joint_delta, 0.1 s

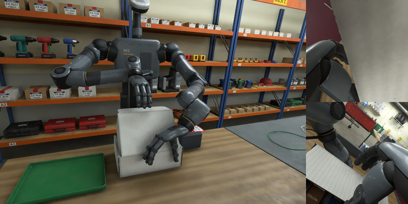R joints 45 46 -66 133 4 -88 81, 506 -18 223, 31 3 -95, 94 9 32, 89, tips 17 -11 122, 28 93 125, 6 95 125, -17 95 121. L joints 47 29 -42 71 86 -51 -61, 670 27 69, 23 -20 -95, -13 97 -23, 96, tips 17 12 122, 29 -108 122, 6 -107 125, -18 -107 121. Torso joints 740. Base. Camera 1167 -127 439, -93 21 -29, 21 98 4

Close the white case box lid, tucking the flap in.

R535485561503625448462493t500505501i500497500m500496500r501495500 L499500500500500501500500t500500500i500502501m500500500r500500500 B500500500
